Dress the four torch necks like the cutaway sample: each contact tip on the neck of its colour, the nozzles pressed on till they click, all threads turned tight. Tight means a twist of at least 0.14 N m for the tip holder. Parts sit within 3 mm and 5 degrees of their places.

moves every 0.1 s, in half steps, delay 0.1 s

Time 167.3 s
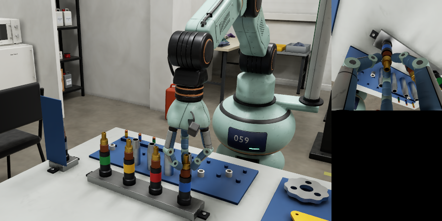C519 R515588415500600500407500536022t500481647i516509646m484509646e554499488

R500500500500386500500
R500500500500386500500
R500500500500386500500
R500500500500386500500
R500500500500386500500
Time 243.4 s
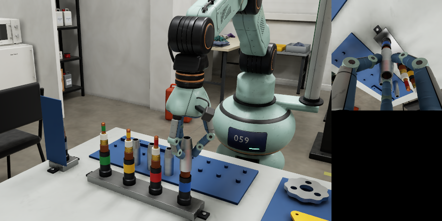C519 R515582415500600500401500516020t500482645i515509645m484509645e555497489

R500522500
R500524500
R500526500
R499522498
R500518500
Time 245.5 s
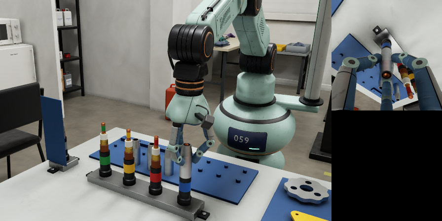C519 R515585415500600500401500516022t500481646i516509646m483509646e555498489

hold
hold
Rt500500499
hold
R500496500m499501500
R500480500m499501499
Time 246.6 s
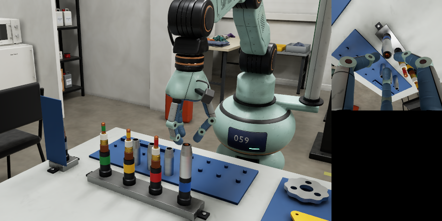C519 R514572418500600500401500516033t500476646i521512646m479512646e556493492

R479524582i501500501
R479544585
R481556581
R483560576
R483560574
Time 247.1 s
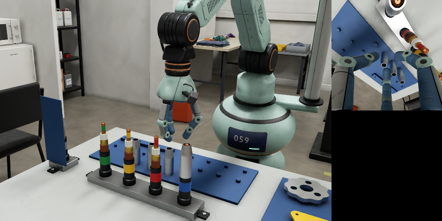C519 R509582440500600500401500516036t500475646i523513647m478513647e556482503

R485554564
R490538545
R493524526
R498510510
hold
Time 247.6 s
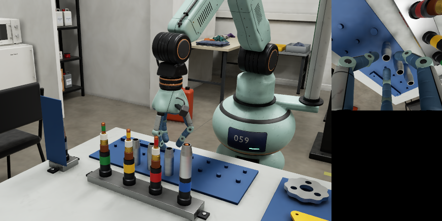C519 R506593453500600500401500516035t500475646i523513647m478513647e553480508

hold
R500526500
R501554502
R501556502
R500544500t500504500i495497500m504497500
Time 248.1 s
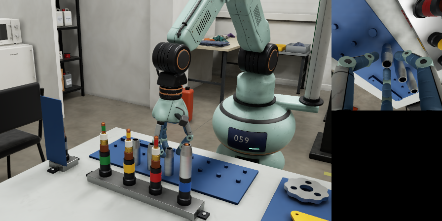C519 R506600453500600500401500516035t500475646i523513647m478513647e552483506

R500528500
R502514499t500504500i495497500m505497500
R502506499t500504501i495497500m505497500
R500502500t500504501i497499500m505497500
Rt500505500i499500499m501500499
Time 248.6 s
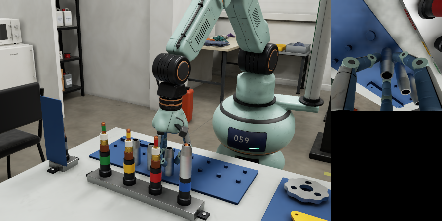C519 R506606453500600500401500516025t500480647i518510648m482510647e550486503

Rt500505497i491495496m507496496
Rt500514492i480489488m518490489
Rt500521487i471483480m528484481
R500498500t500522487i470483479m529483480
R500486500
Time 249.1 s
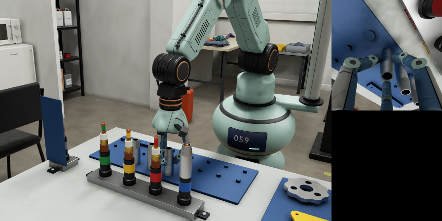C519 R506606453500600500401500516020t500482646i516509646m484509646e550486503

R500468497
R497442490t500521489
R495422481
R491414471
R489412462
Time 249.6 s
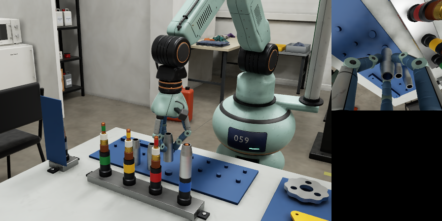C519 R505592450500600500401500516020t500482646i516509646m484509646e553482506

R486414455
R485416450
R483420444
R482428440
R482442437
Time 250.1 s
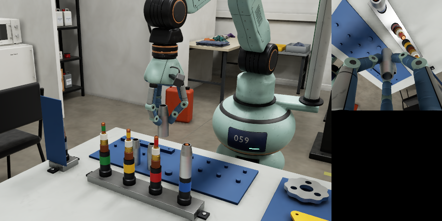C519 R501569436500600500401500516020t500482646i516509646m484509646e553483504

R483460442
R488488461
R493508479
R498510491
hold
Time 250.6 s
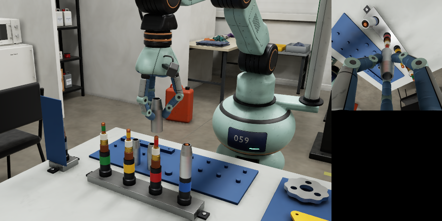C519 R498563425500600501401500516020t500482646i516509646m484509646e549493496

R500500500
hold
R500502500
R499516498
R499532498
R500538500
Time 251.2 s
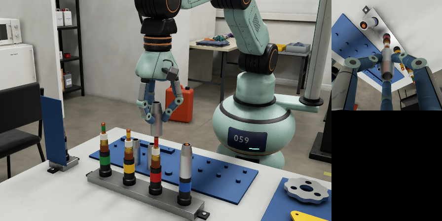C519 R498566425500600500401500516020t500482646i516509646m484509646e549494496

R500536500
R500536500t500521488m529485481
R500538500
R500538500
R500538500
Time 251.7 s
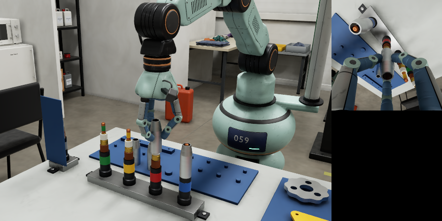C519 R498577425500600500401500516020t500482646i516509646m484510646e548496494

R500532500
R500526500
R500522500
R500522500
R500522500
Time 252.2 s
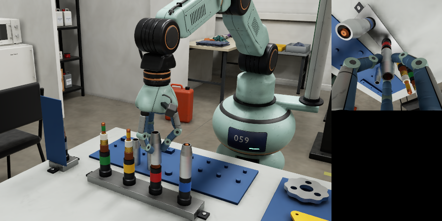C519 R498583425500600500401500516020t500483645i516509646m484510646e547498493

R500526500
R500526500
R500520500
R500516500
R500512500
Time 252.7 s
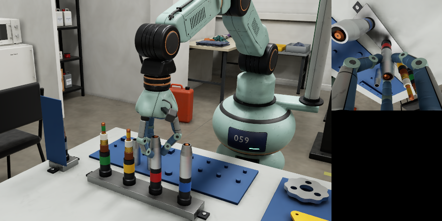C519 R498586425500600500401500516020t500483645i516509646m484510646e547498493

R500508500
R500502500i471485480m528483481
R500496500
R500494500
R500494500
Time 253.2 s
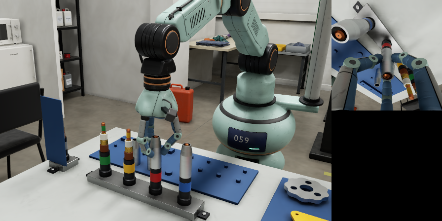C519 R498586425500600500401500516020t500483645i516509646m484510646e547498493

hold
hold
R500498500
hold
hold
hold
R500500500
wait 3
Rt500515493i478489488m521488488
Rt500504498i493497497m507496497
Rt500499500i501501500m499501500
Rt500497500i503502500m497502500
Rt500496500i503502500m496502500
hold
Ri503501500
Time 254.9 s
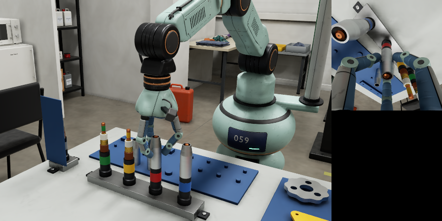C519 R498585425500600500401500516028t500478646i519511647m481512646e547498493

Rt500499500i502501500
R500496500t500498501i502501500m498501500
R500480500t500497501
R500460500i501501500
R500440500
R499432506
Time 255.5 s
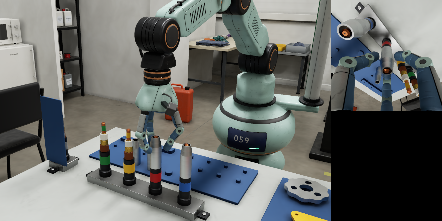C519 R498581425500600500401500516035t500475647i522512647m478513647e547497494

R499454521
R496490539
R491522562
R490544579
R490554586
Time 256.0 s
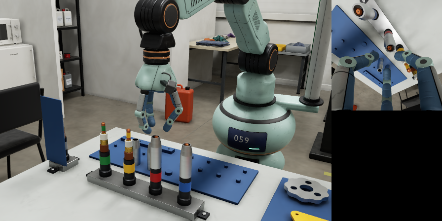C519 R497574433500600500401500516036t500474647i522513647m478513647e549489500

R492558584
R492560582
R491556574
R493542555
R497524534
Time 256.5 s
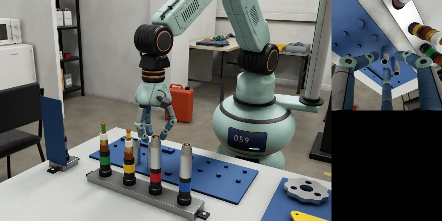C519 R494590456500600500401500516036t500474647i522513647m478513647e548482509

R499512514
R500504503
R500500500
hold
R500506500
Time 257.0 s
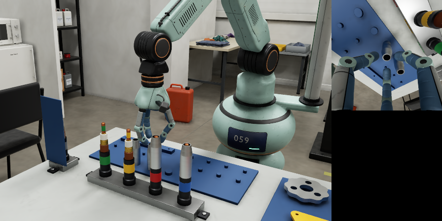C519 R494593460500600500401500516036t500474647i522513647m478513647e548482510

R502530499
R502552496
R500552497
R500542500t500506500i495497500m504497500
R500526500
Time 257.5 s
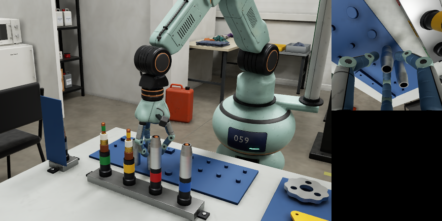C519 R494603460500600500401500516035t500474647i522513647m478513647e545486507

R500512500t500506500i495497500m504497500
R500504500t500506500i495497500m505497500
Rt500506500i495497500
Rt500506497i493496496m507496497
Rt500514492i482489488m518490489
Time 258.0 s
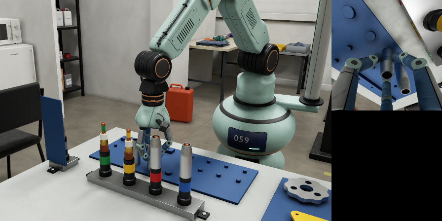C519 R494605460500600500401500516023t500482648i517510648m482510648e544487506

Rt500522487i473484480m527484481
Rt500523487i472484480m528484480
R500496500
R499484498
R497466497
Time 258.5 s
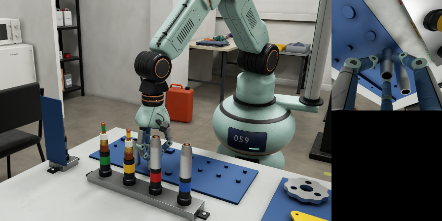C519 R494605460500600500401500516020t500483646i516509646m484510646e544487506

R495442491
R490422482
R486412473
R482412466
R478414458
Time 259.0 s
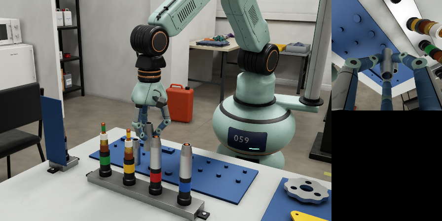C519 R492586455500600500401500516020t500483646i516509646m484510646e547483509

R476418455
R472422450
R471428446
R470442445
R472462450
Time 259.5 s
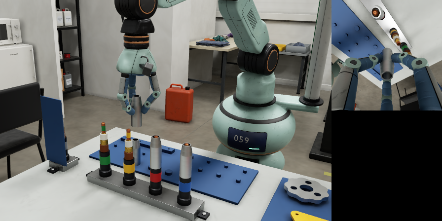C519 R484565442500600500401500516020t500483646i516509646m484510646e545488505

R480490467
R490510482
R496510493
hold
hold
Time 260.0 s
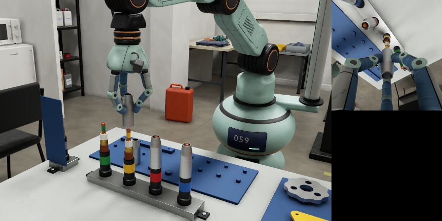C519 R481563435500600500401500516020t500483646i516509646m484510646e540497499

R500502500
R500516500
R500530500
R500536500
R500536500
R500536500i472485481m526483481
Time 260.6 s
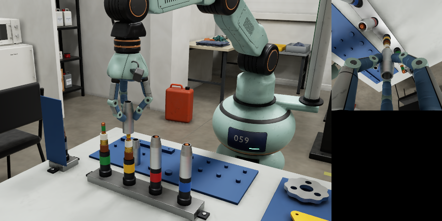C519 R481569435500600500401500516020t500483646i516509646m484510646e540498499

R502538499
R502540499
R500538500
R500532500
R500526500
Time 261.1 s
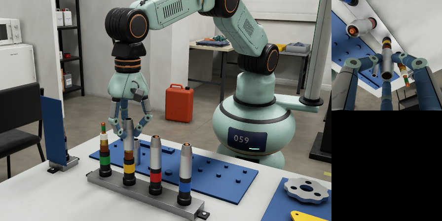C519 R481579435500600500401500516020t500483646i516509646m483509646e539500498

R500522500
R500524500
R500522500
R500524500
R499524498
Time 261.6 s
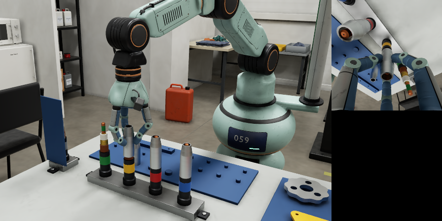C519 R481584435500600500401500516020t500483646i515509646m483509646e539501497

R500520500
hold
hold
R500506500
R500500500
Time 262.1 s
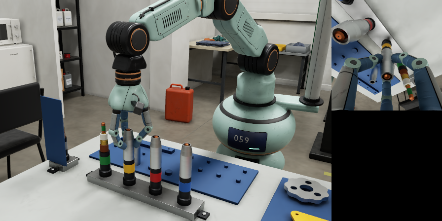C519 R481586435500600500401500516020t500483646i515509646m483509646e539501497

R500496500m527485482
R500492500
hold
hold
R501498502
hold
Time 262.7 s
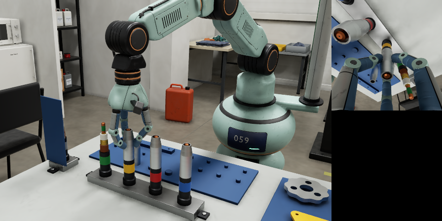C519 R481585435500600500401500516020t500483646i515510646m483509646e539501497

hold
R500498500
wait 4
Rt500521488i474485482m526485482
R501500502t500510495i487492493m514492493
Rt500499500i500500501m500500501
Rt500498500i502501500m498501500
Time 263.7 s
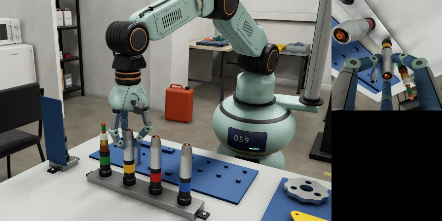C519 R481585435500600500401500516021t500483646i516510646m483510646e539501497

R500500500t500496500i503502500m496502500
Rt500496500i503502499
hold
Rt500497500i502501500
hold
R500490500t500498500i502501500m499501500
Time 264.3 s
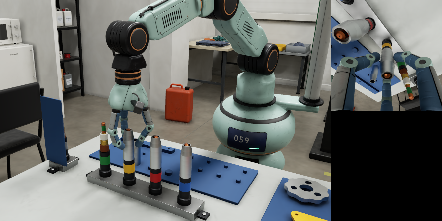C519 R481585435500600500401500516031t500477646i520512646m479512646e539501497

R500474500t500498500
R500452503m499501500
R499434506
R501440523
R503464544
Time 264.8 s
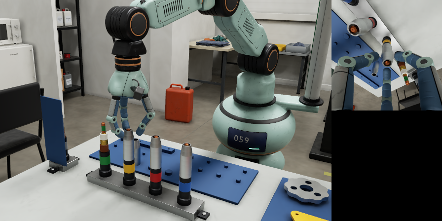C519 R481575436500600500401500516035t500474646i522513646m478513646e540498499

R502496563
R503526576
R502548578
R503560576
R502564568
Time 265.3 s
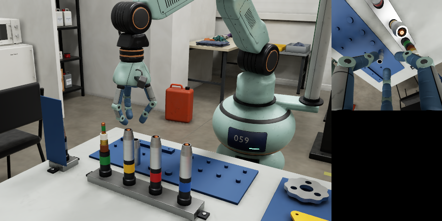C519 R481577453500600500401500516036t500474646i522513646m478513646e543486508

R503564560
R502554543
R500540526
R500522513
hold
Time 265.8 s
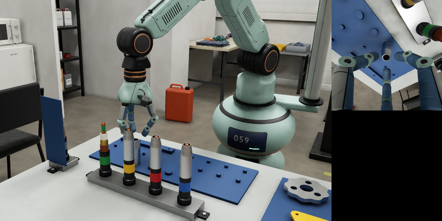C519 R482592467500600500401500516036t500474646i522513646m478513646e542484512

hold
R500504500
R500528500
R500550500
R500554500
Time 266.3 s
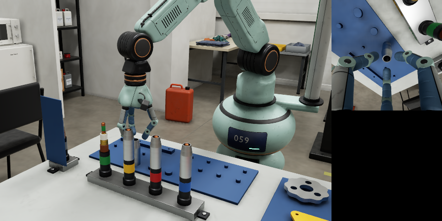C519 R482595467500600500401500516036t500474646i522513646m478513646e541485512

R500546500t500504500i497498500m504497500
R500530500
R500512500t500504500i497498500
R500504500t500504500i497498500m504498500
Rt500504500i497498500m504498500
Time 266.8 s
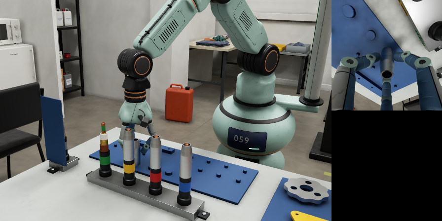C519 R482605467500600500401500516028t500478646i520512646m481511647e538490509

Rt500504500i497498500m504498500
Rt500501500i499499500m502499499
Rt500509496i489493494m512493493
Rt500517491i478487487m522487486
R500498500t500523487i472484481m528484480
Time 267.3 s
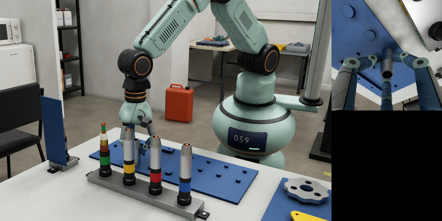C519 R482606467500600500401500516022t500481646i517510646m484509646e538490509

R499486498
R497470497t500516492i480489488m520488488
R494444492t500514493i481490489m519489489
R489422486t500516492i480489488m520488488
R482414478t500518490i477487485m523486485
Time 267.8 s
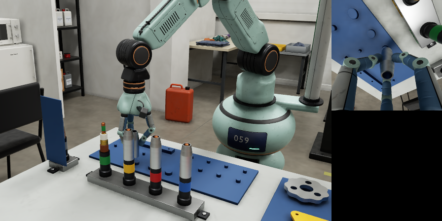C519 R481597466500600500401500516021t500482646i517510646m485509646e540487510

R475410469t500520489i474486483m525485483
R469414466t500521488i473485481m526484481
R467418463i473485482
R463422458
R461428452
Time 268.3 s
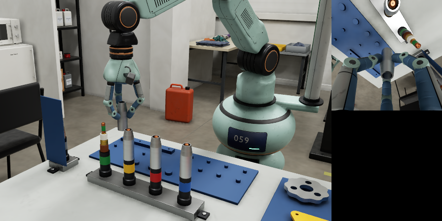C519 R473573457500600500401500516020t500482645i516510646m485509646e540487510

R459442451
R460458455
R472488469
R486512483
hold
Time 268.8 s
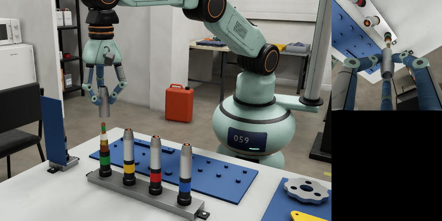C519 R464562446500600500401500516020t500482645i516510646m485509646e531503503

R499504498
hold
hold
R499514498
R500530497
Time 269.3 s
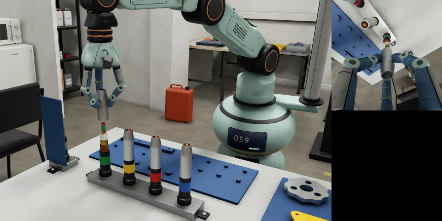C519 R463564446500600500401500516020t500482645i516510646m485509646e530505502

R500538497
R500536500
R500536500
R500538500
R500540500
